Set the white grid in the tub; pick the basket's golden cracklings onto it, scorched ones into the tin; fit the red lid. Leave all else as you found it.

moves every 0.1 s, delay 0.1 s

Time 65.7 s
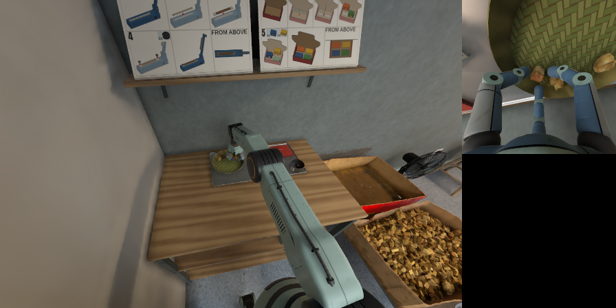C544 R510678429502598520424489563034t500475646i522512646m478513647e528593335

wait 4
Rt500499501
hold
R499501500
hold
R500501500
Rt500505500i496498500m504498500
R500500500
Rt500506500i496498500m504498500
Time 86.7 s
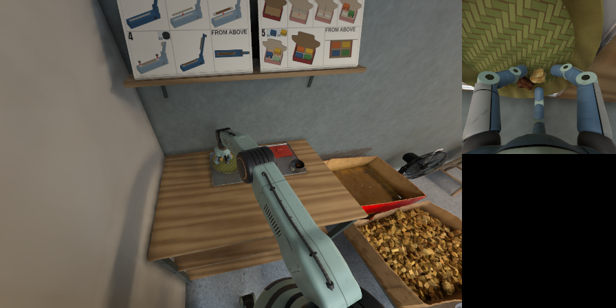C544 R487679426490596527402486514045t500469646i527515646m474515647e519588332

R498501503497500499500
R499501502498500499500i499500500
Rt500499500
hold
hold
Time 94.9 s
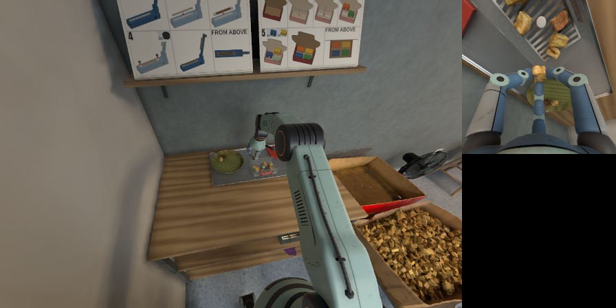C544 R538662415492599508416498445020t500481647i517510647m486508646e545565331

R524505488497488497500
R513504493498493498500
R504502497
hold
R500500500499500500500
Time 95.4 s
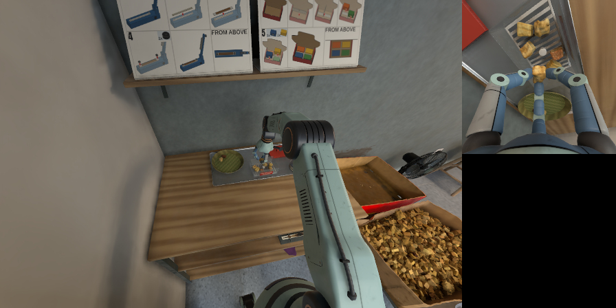C544 R547664411495600504425499434020t500481647i517510647m486508646e549562330

hold
hold
R499514500502501498500
R499527500503502497500
R499527501502502497500
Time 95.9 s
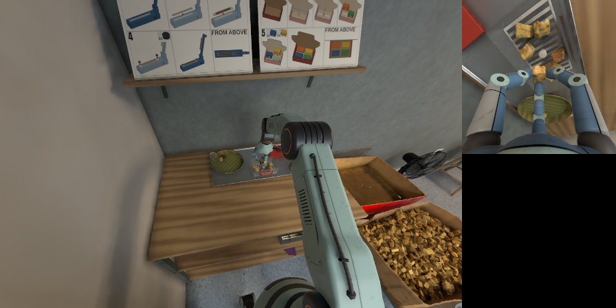C544 R547668411497600504425501434020t500481647i517510647m486508646e549564331

R500521500502502498500
R500511500
Rt501507497m501499500
R500501500
hold
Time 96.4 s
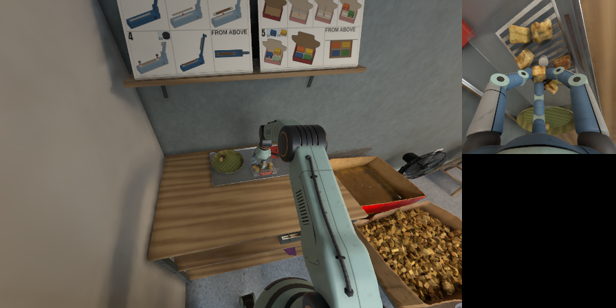C544 R547675411499600507423504436020t500481647i517510647m486508646e548567332

Rt500505497i495494497
Rt500502499i498498499m501500499
R500500500t500499500i501500500m499501500
R500498500t500497500i503501500m497502500
R500494500t500495500i505502500m495503500
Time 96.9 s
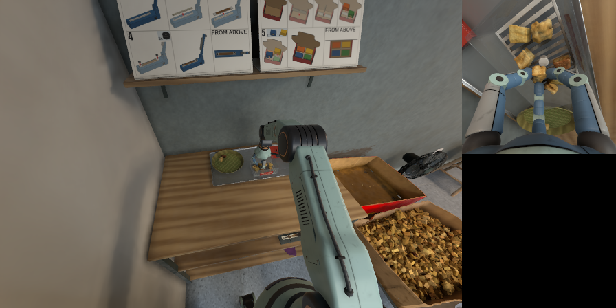C544 R547675411499600507423504436022t500480647i517511647m485508646e548567332

R499482500t500493499i507503499m493504500
R496470501500501500500t500496500i503502500
R480470505501505501500i501500500
R462479509502509503500
R451492512502513504500
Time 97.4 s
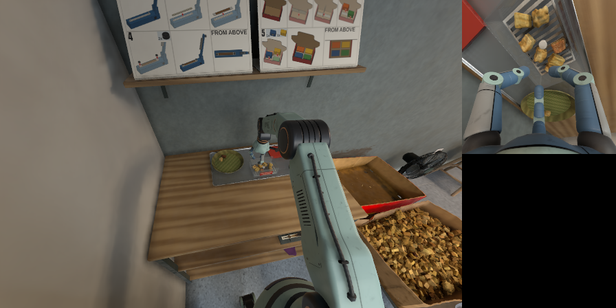C544 R540663413498600508420504440036t500474647i523513647m478512646e546562330

R449501513503516504500
R449506513504518505500
R450507513504518506500
R451508512503518506500
R450509512503518505500
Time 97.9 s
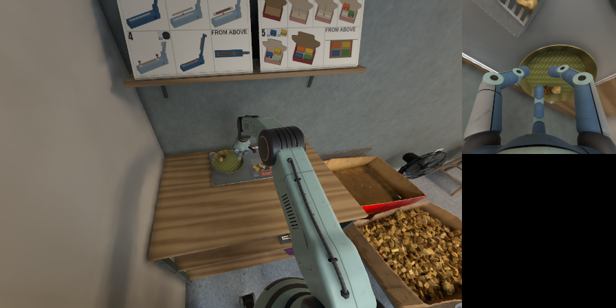C544 R513664420494599516405499468035t500474647i522513647m478513646e534568331

R450510513504517505500
R450511512504516505500
R460514510503512504500
R475516507502507502500
R488511503501504501500
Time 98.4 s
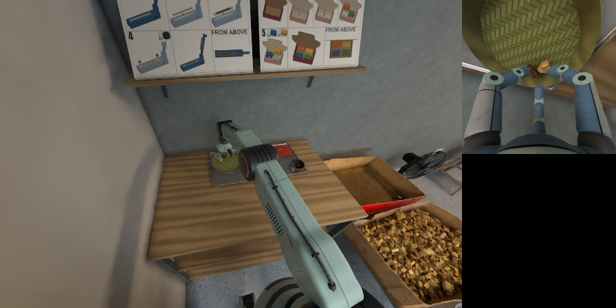C544 R488671426492597523400493495035t500474647i522513647m478513646e521586332

R496504501501501501500
hold
hold
R500507501
R499514501
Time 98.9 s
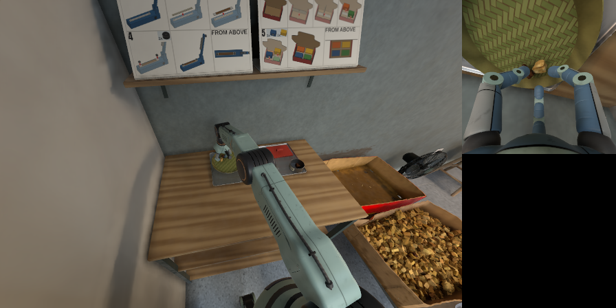C544 R486673427491597524400492497035t500474647i522513647m478513646e519590333

R499515501
R499511501
R500506500
hold
hold
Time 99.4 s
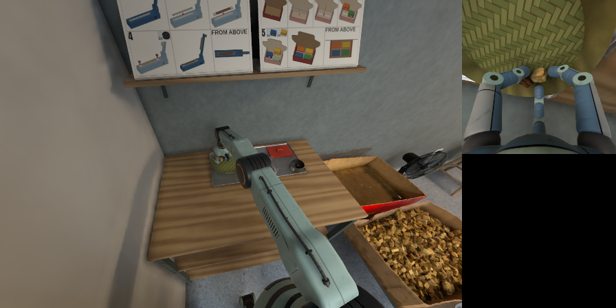C544 R486679427491597524400492497035t500474647i522513647m478513646e519596333

R500500500500499500500t500506499i496498500m504498500
hold
Rt500505500i496498500
Rt500504500i496498500m504498500
Rt500504500i496498500m504498500
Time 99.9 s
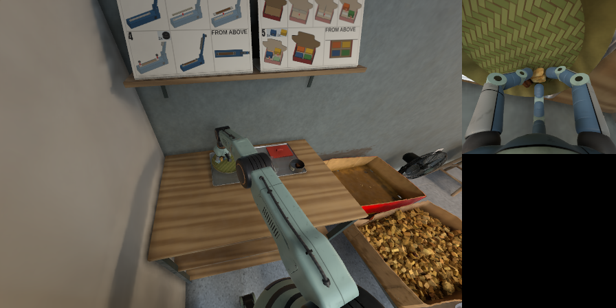C544 R486679427491597524400492496026t500480646i518511647m482511646e519596333

Rt500505500i496497500m504498500
Rt500504500i496497500m504498500
Rt500501499i498499499m501499499
Rt500502498i495497497m504497498
hold
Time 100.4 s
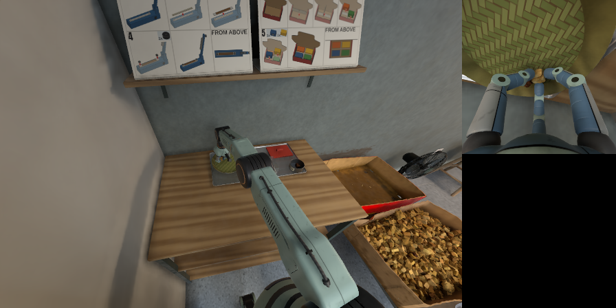C544 R486679427491597524400492496019t500483647i515509647m485509647e519596333

Ri497498498
R502500499
R503500498
R503500497
R503500496
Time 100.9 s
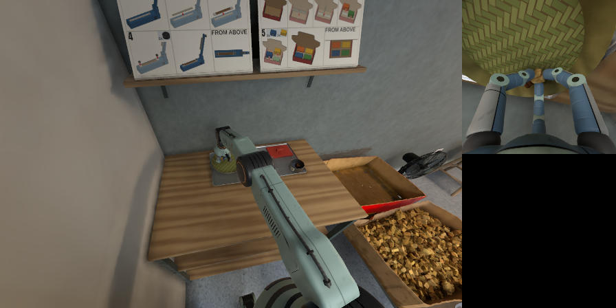C544 R487679427491597524400492496017t500483646i514508646m485508646e519594333

R504500496
R504500497
R502501498i499499500m502498499
hold
hold
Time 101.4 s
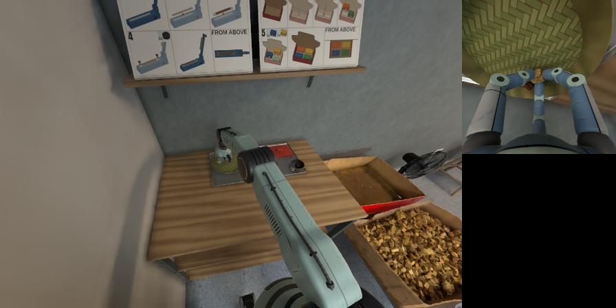C544 R488679425491597524400492496016t500484646i514508646m486508646e520589333

Rt500501500i499500500m501499500
Rt500500501i500500499m501500500
Rt500498500i502501500m498501500
Rt500495500i504502500m496502500
Rt500493500i506503501m494503500
Rm494503500
Rm496502500
Ri502501500m499501500
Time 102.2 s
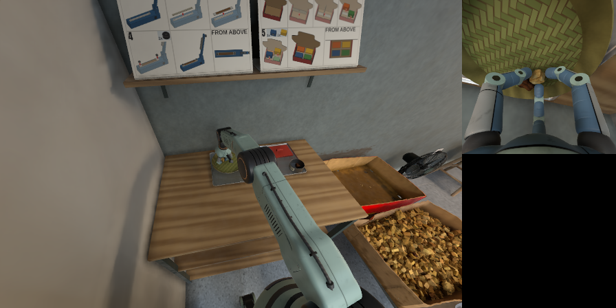C544 R488679425491597524400492496029t500477646i519511646m480511646e520589333

R500500500500498499500
R500501501500494498500
R499501501499491497500
R499501500499490497500
R499501500499492498500
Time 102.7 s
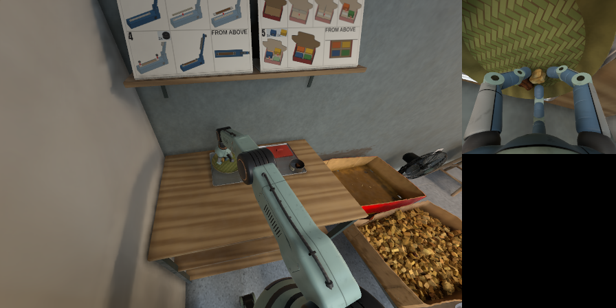C544 R488679425492597523401495488032t500476646i521512646m479512646e520591333

hold
hold
hold
Rt500504500i497498500m503498500
hold
Rt500504500m504498500
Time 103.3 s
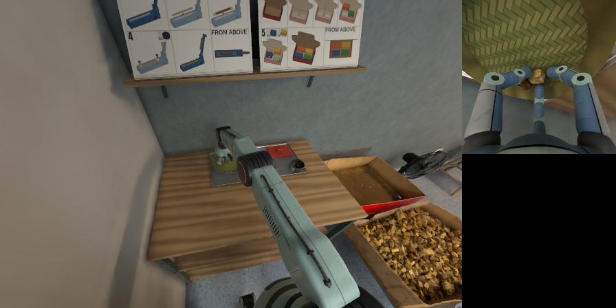C544 R488679425492597521402496482030t500477646i520511646m480512646e520594333

Rt500504500i497498500m504498500
Rt500504500i497498500m504498500
Rt500504500i497498500m504498500
Rt500499500i497498500m499500500
Rt500502499i498499499m503498498
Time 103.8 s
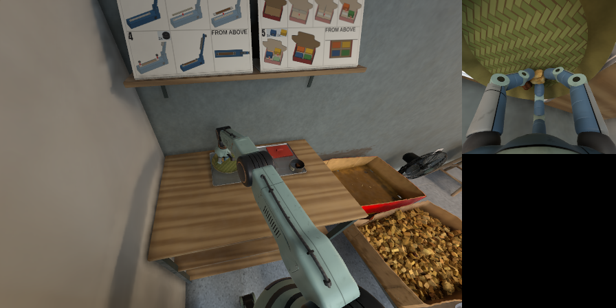C544 R488679425492597521402496482020t500483647i516509646m484510647e520594333

Rt500506497i494497497m507495496
Rt500505498i496498498m506496497
Ri496498498
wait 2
R500499500t500505498i496497498m506496498
R500498500
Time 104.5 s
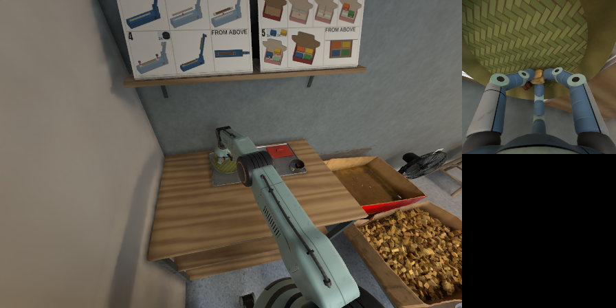C544 R488679425492597521402496482018t500483646i515508646m485509646e520594333

R500497500i495497497
R501494500m506496497
R502490500
R508484497499502499500
R518476494497505499500
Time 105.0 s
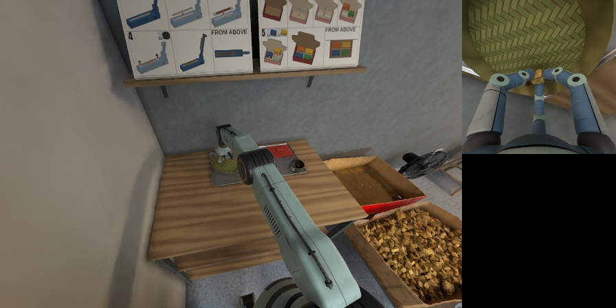C544 R489676425492597521402496482018t500483646i515508645m485509646e520591333

R531475491495508499500
R542480488493512498500
R549485485491515498500
R550491485490515498500
R549494485490515498500
